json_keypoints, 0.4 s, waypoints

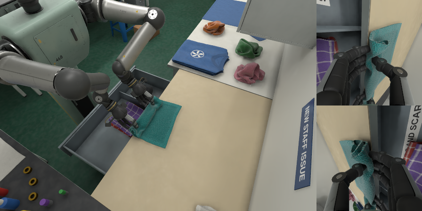R 476 -52 802, 72 3 -70, -70 2 -72, 7, tips 0 -12 143, 23 8 144, 0 13 146, -23 7 144. L 476 119 801, 69 -1 -72, 72 1 69, 7, tips 0 13 143, 23 -6 144, 0 -12 145, -23 -6 144. Base. Camera 833 -357 1592, -32 49 -81, 87 49 -4
{"right": {"points": [389.9, -55.1, 885.7, 485.4, -52.2, 811.8, 466.4, -51.7, 792.3], "thumb": [0.0, -12.1, 143.5], "index": [23.0, 7.5, 144.3], "middle": [0.0, 12.9, 146.0], "ring": [-23.0, 6.6, 144.4]}, "left": {"points": [392.7, 120.5, 887.0, 485.8, 119.2, 810.1, 466.2, 119.0, 791.2], "thumb": [0.0, 12.6, 142.7], "index": [23.0, -6.5, 144.1], "middle": [0.0, -12.4, 145.4], "ring": [-23.0, -6.5, 144.3]}, "base": [0.0, 0.0, 0.000]}

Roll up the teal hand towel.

{"right": {"points": [399.1, -54.3, 903.2, 486.7, -51.6, 820.6, 471.8, -51.2, 807.3], "thumb": [0.0, 7.7, 132.6], "index": [23.0, 1.0, 141.8], "middle": [0.0, 0.4, 141.9], "ring": [-23.0, -0.1, 141.7]}, "left": {"points": [399.5, 121.4, 901.8, 485.7, 120.3, 817.7, 470.6, 120.0, 804.6], "thumb": [0.0, -6.3, 133.7], "index": [23.0, -0.3, 141.9], "middle": [0.0, -0.3, 141.4], "ring": [-23.0, -0.2, 141.8]}}
